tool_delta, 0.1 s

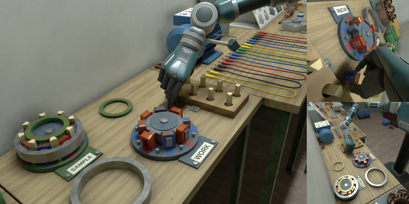R 32 379 657, -31 94 13, -40 0 -92, 16, tips 15 25 124, 15 68 126, 7 44 74, -10 40 66, -22 39 59. Base. Camera 418, -3 51 86, 100 6 0

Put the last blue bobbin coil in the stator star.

R500500500500500500484t500504500i500499500m500500500r500500500l500500499 B500500500
